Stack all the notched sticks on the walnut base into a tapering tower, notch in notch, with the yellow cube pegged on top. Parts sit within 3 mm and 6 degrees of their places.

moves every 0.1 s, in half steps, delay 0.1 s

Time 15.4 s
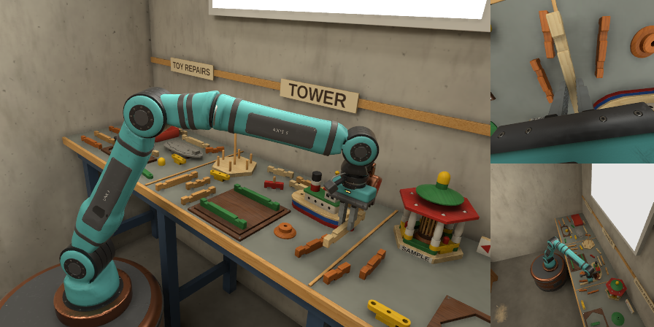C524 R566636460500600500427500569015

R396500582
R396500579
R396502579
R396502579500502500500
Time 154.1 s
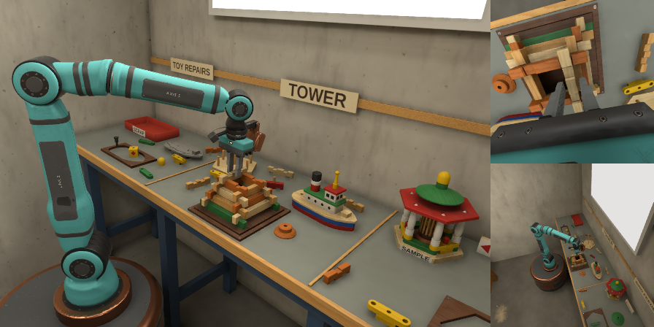C524 R491629522497600503428496569026

R511448517500510500500
R522450534501518499500
R530460549501528499500
R540472565501538499500
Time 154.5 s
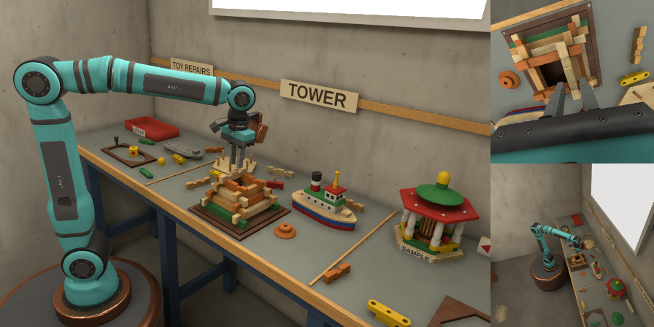C524 R492622524497600503431496572026

R546480573501542498500
R550486577502544497500
R550490578504544498500
R550490578504544497500
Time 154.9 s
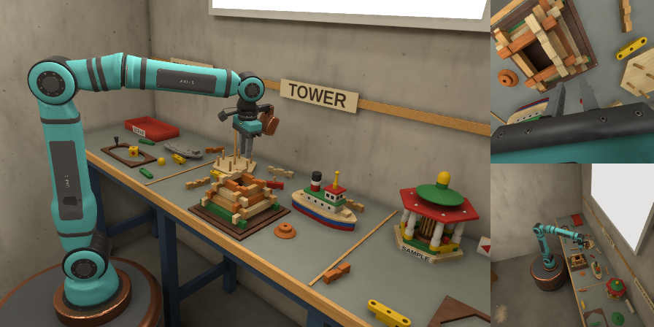C524 R501617537499600504452496587026

R549492578504546500500
R549494579504546500500
R549494578504546499500
R548496577504544499500
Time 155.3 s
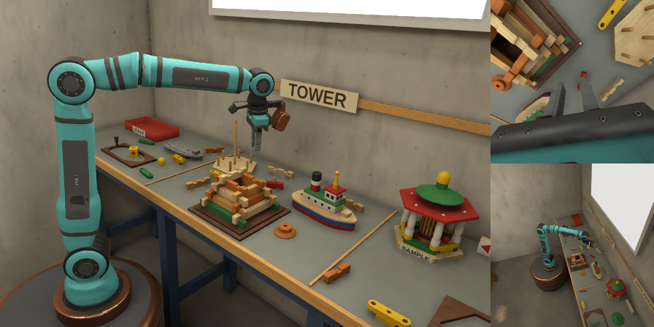C524 R510616551501600506478494597026

R549496576504544499500
R550498578504544498500
R551500579506544498500
R550500577506544500500
